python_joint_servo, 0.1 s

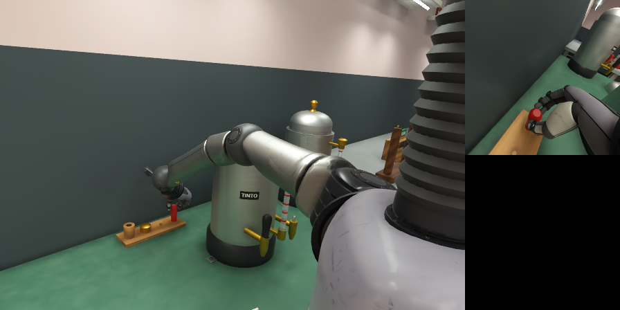R joints 104 49 23 53 84 55 -33, 521 -590 66, 38 -24 -89, -54 -84 -1, 21, tips 13 20 105, 20 54 106, 5 53 106, -8 34 56. Torso joints 696. Base. Camera 164 234 525, 20 -94 -29, -97 -23 7
arm.servo_j([1.809, 0.860, 0.395, 0.929, 1.468, 0.963, -0.578])
arm.gripper.move(0.021)
arm.move_thumb(0.013, 0.020, 0.105)
arm.move_index(0.020, 0.054, 0.106)
arm.move_middle(0.005, 0.053, 0.106)
arm.move_ring(-0.008, 0.034, 0.056)
torso.move(0.696)
base.move(0.000, 0.000, 0.000)

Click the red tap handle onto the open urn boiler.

arm.servo_j([1.808, 0.859, 0.396, 0.928, 1.469, 0.962, -0.579])
arm.gripper.move(0.005)
arm.move_thumb(0.013, 0.028, 0.103)
arm.move_index(0.019, 0.050, 0.105)
arm.move_middle(0.005, 0.052, 0.105)
arm.move_ring(-0.008, 0.034, 0.054)
